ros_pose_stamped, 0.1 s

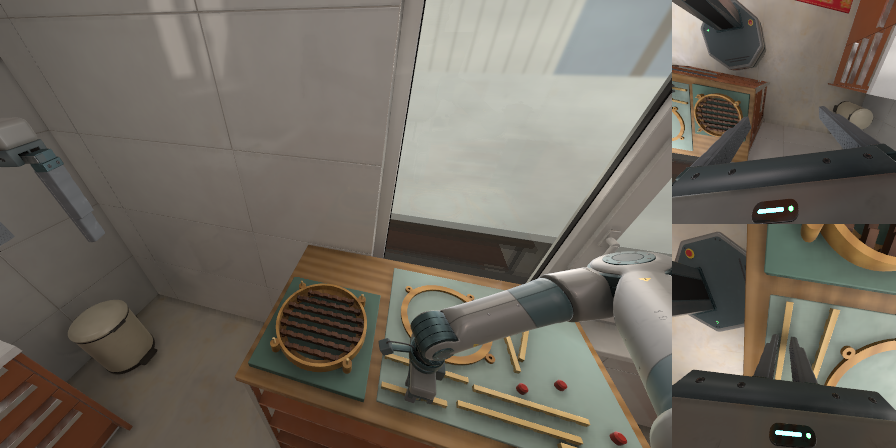R 381 -210 35, 0 -1 -100, 94 -34 0, 21. L 475 426 499, 0 0 -100, 0 100 0, 128. Base. Camera 142 -5 739, 80 -6 -59, -7 -100 0
right_pose: {position: {x: 0.3808, y: -0.2104, z: 0.0348}, orientation: {x: 0.818, y: 0.575, z: -0.002, w: 0.002}}
right_gripper: {position: 0.0215}
left_pose: {position: {x: 0.4745, y: 0.4256, z: 0.4993}, orientation: {x: 0.000, y: -1.000, z: 0.000, w: 0.001}}
left_gripper: {position: 0.1280}
base: {forward: 0.0000, left: 0.0000, turn_left: 0.000}

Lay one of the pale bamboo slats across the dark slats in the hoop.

right_pose: {position: {x: 0.3806, y: -0.2105, z: 0.0314}, orientation: {x: 0.818, y: 0.575, z: -0.002, w: 0.002}}
left_pose: {position: {x: 0.4746, y: 0.4257, z: 0.4992}, orientation: {x: 0.000, y: -1.000, z: 0.000, w: 0.001}}
base: {forward: -0.0002, left: -0.0001, turn_left: 0.000}
